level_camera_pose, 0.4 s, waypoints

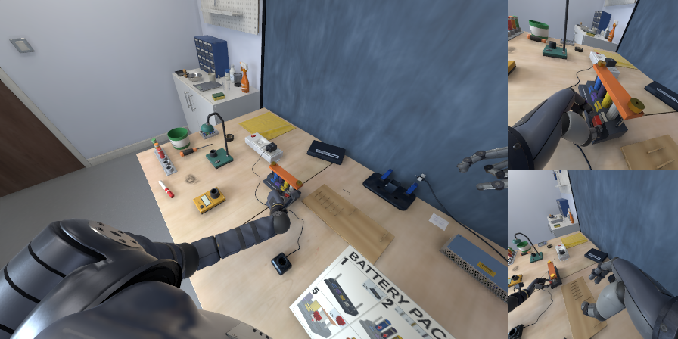R 525 306 279, -66 74 9, 14 0 99, 46, tips 15 16 124, 23 77 126, 6 77 126, -10 40 66, -21 39 59. L 142 646 464, 61 61 51, 64 0 -77, 8, tips 15 -30 124, 15 -63 125, 7 -45 63, -10 -43 56, -22 -42 51. Base. Head 29 46. Camera 687, 0 72 70, 100 0 0
R631577320434574509514500599046t500500500i500500500m500500500r500500500l500500500 L536662366561561551564500423008t500500500i500500500m500500500r500500500l500500500 B500500500 E500500

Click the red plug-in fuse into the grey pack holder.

R631577320434574510514500599046 L536663366561562550564500423000t501475491i504524490m500501501l501502501
